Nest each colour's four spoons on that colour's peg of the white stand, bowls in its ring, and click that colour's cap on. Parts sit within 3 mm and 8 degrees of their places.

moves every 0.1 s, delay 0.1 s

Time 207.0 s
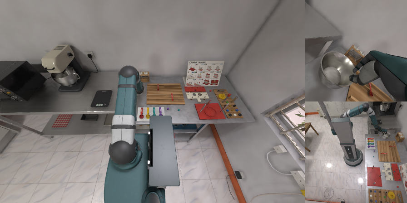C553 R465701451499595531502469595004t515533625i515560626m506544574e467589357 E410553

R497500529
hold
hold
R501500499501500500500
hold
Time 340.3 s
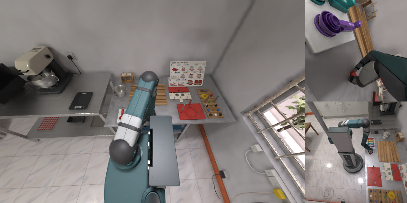C553 R504728379543590509480500598007t516530624i516560625m506544566e492591353 E410553

hold
hold
hold
hold
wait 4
R500497500
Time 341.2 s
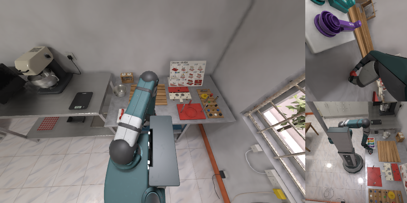C553 R504728379543590509480500598007t515530624i516560626m506544566e492591353 E410553

R500492500
R500487500501501501500
R500485500502503502500
R500490502503506505500
R500496503504509508500
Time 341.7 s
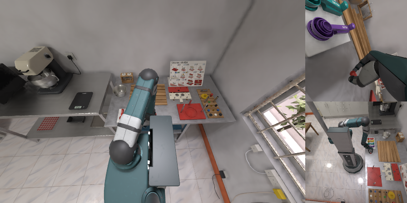C553 R504723380540591509485497599007t515530624i516560626m506544566e492586352 E410553

R500499503505510509500
R500500502505511509500
R500500502505511509500
R500500503505510509500
R500500503505510509500
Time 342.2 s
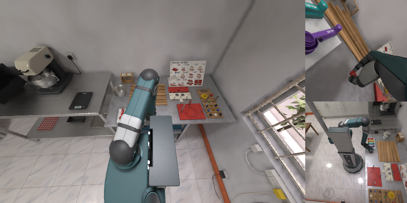C553 R503723381526596511506487599007t515530624i516560626m506544566e493587351 E410553

R501500502505511509500
R501500502506510509500
R500500502506510509500
R500500502505510510500
R500500503505510510500
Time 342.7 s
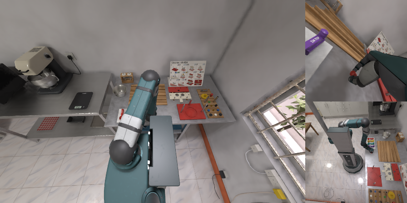C553 R503723383511598518529480594007t515530624i516560626m506544566e494589352 E410553

R500500503506510509500
R500501502506510509500
R500501502506510510500
R500500502506510510500
R500500501505509509500
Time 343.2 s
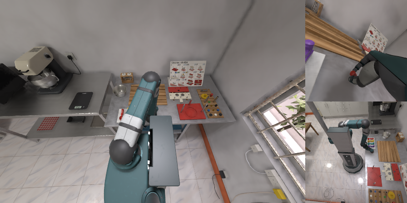C553 R502723385497596528550477584007t515530624i516560626m506544566e495591352 E410553

R500501501506509509500
R500501502506509510500
R499501502506509510500
R500501502506509510500
R500501502506509510500
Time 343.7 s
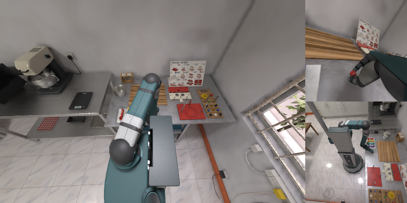C553 R501723386485591540567480571007t515530624i516560626m506544566e496595353 E410553

R500501502506509511500
R500501501506509511500
R500501501506509510500
R500501502506508510500
R499501502506508511500
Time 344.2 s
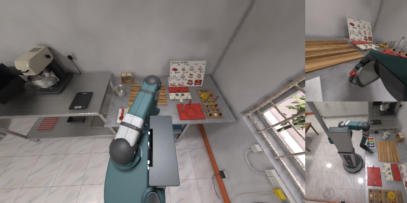C553 R501723388476581553581487557007t515530624i516560626m506544566e497599354 E410553

R499501501506509511500
R500501501506509511500
R500501502506508510500
R499501502505506508500
R499501501504504506500
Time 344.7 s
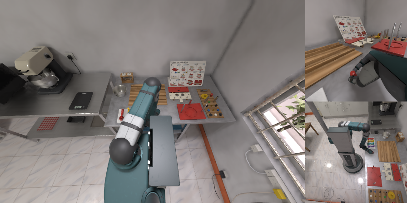C553 R500723389470569565590499543007t515530624i516560626m506544566e497603355 E410553

hold
hold
R500506500500500500500
R500511500
R500510500
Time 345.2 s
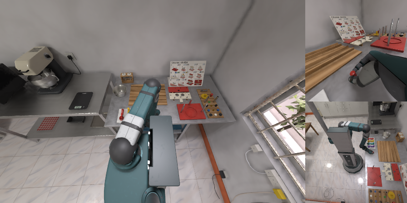C553 R500726389469567567591500542007t515530624i516560626m506544566e497606355 E410553

R500507500
R500504499
R500503499
R501502500
R501502500
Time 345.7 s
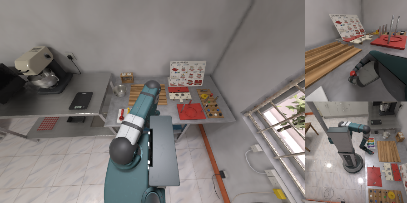C553 R500728389469567567591500542007t515530624i516560626m506544566e497609355 E410553

hold
hold
hold
Rt500502499i500498499
Rt499500500i500499500
Rt500498500i500502500
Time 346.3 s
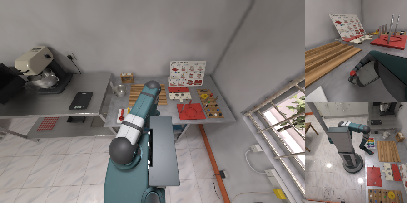C553 R500728389469567567591500541007t515530624i516560626m506544566e497609355 E410553

Rt500496500i500504500
Rt500493500i499510500m500500502
Rt500493500i499509500m500501503
Ri499505500m500501504
Rt500498500m500501503
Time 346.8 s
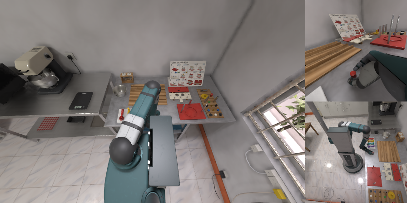C553 R500729389469567567591500541019t515523624i515570626m506544568e497609355 E410553

Rm500500502
Rm500500502
Rm500500502
Rm500500502
hold
R500497500m500500501
R500491500m500499501
R499484500499499499500t500503500
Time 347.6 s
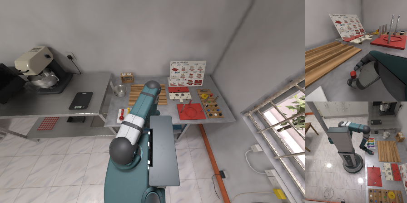C553 R500728389469567567591500541020t515522624i515570626m506544573e497607355 E410553

R499477500497497497500m500499501
R500479501495495495500t500502500m500500501
R500488502494494493500
R499495502493493492500
R499497502493492492500
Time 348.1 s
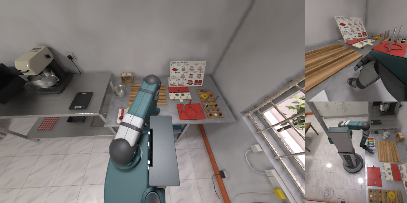C553 R500719389471575559587496548017t515524624i515570626m506544574e496595353 E410553

R499497502493492492500
R499497502493492493500
R499498501492492493500
R499498501493492493500
R499497501493491492500
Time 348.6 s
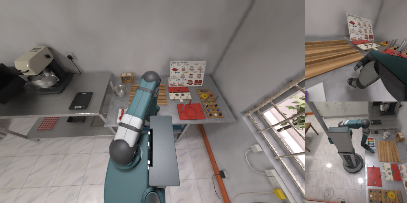C553 R500718389475586544578491562017t515524624i515570626m506544574e495589352 E410553

R499497502493491493500
R499498502493492493500
R499498502493491493500
R499498501493491493500
R499497501494491494500
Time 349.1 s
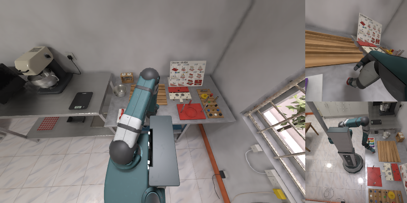C553 R500718390481594528565491575017t515524624i515570626m506544574e493583350 E410553

R499497501494491494500
R499498502493491494500
R499498502493490494500
R499498501494490494500
R499498501494490494500
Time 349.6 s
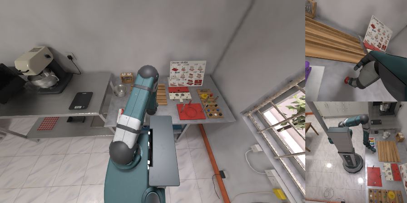C553 R500717390489599513550494586017t515524624i515570626m506544574e491579348 E410553

R499498502494490494500
R499498502494490494500
R499498501494490494500
R499498501495492496500
hold
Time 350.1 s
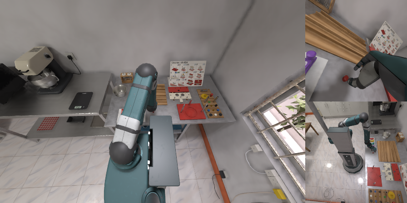C553 R500716390499600501532499595017t515524624i515570626m506544574e490576347 E410553

hold
hold
Rt500499501i500501500m500500501
Rt500491502i501510502m499501510
Rt500479502i503522502m498509532
Rt500470499i506530499m498536547
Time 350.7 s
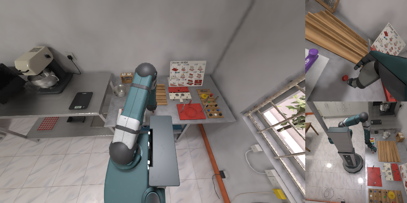C553 R500715390500600500531500595031t515516626i516580628m506544586e490576347 E410553

Rt500472497i504524497m498558540
Ri506516497m502547521
Rt500491498m503530503
Rm502514499
hold
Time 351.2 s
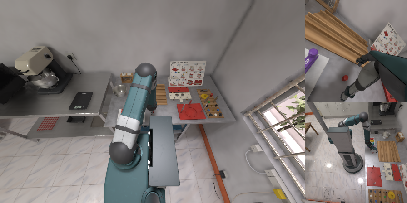C553 R500715390500600500531500595096t515488623i523604625m506602625e490576347 E410553

Rt500510501i501494500m500493500
Rt500512501i500488500m500488500
Rt500515501i500488500m500488500
Rt500512500i500488500m500488500
Rt500513500i500487500m500488500
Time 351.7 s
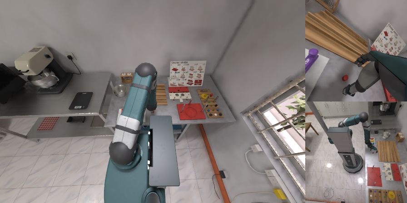C553 R500715390500600500531500595074t515503624i524591625m506592625e490576347 E410553

Rt500513500i500487500m500488500
Rt500512500i500488500m500488500
Rt500511500i500488500m500488500
Rt500509500i500493500m500489500
Rt500503500i500495500m500495500
